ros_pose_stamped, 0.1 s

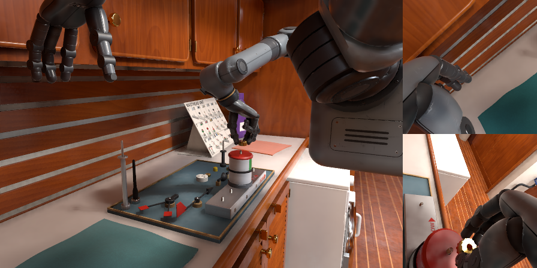R 379 -198 196, 1 -1 -100, -60 -80 0, 19, tips 17 28 123, 25 63 124, 6 64 125, -14 43 56. L 428 335 397, 0 0 -100, -100 0 0, 96, tips 17 13 122, 29 -106 123, 6 -107 125, -18 -107 121. Base. Camera 48 630 390, 49 -85 -20, -87 -50 -1
right_pose: {position: {x: 0.3787, y: -0.1976, z: 0.1960}, orientation: {x: 0.949, y: -0.315, z: 0.004, w: 0.001}}
right_gripper: {position: 0.0189}
right_thumb: {thumb_x: 0.0169, thumb_y: 0.0284, thumb_z: 0.1232}
right_index: {index_x: 0.0250, index_y: 0.0634, index_z: 0.1242}
right_middle: {middle_x: 0.0056, middle_y: 0.0641, middle_z: 0.1246}
right_ring: {ring_x: -0.0136, ring_y: 0.0427, ring_z: 0.0561}
left_pose: {position: {x: 0.4283, y: 0.3348, z: 0.3969}, orientation: {x: -0.707, y: 0.707, z: -0.003, w: 0.001}}
left_gripper: {position: 0.0960}
left_thumb: {thumb_x: 0.0169, thumb_y: 0.0126, thumb_z: 0.1220}
left_index: {index_x: 0.0291, index_y: -0.1060, index_z: 0.1235}
left_middle: {middle_x: 0.0056, middle_y: -0.1069, middle_z: 0.1246}
left_ring: {ring_x: -0.0180, ring_y: -0.1070, ring_z: 0.1210}
base: {forward: 0.0000, left: 0.0000, turn_left: 0.000}

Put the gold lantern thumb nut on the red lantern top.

right_pose: {position: {x: 0.3850, y: -0.2027, z: 0.1890}, orientation: {x: 0.949, y: -0.316, z: 0.004, w: 0.002}}
right_gripper: {position: 0.0034}
right_thumb: {thumb_x: 0.0176, thumb_y: 0.0376, thumb_z: 0.1207}
right_index: {index_x: 0.0249, index_y: 0.0593, index_z: 0.1232}
right_middle: {middle_x: 0.0056, middle_y: 0.0588, middle_z: 0.1225}
right_ring: {ring_x: -0.0134, ring_y: 0.0426, ring_z: 0.0563}
left_pose: {position: {x: 0.4282, y: 0.3345, z: 0.3970}, orientation: {x: -0.707, y: 0.707, z: -0.003, w: 0.001}}
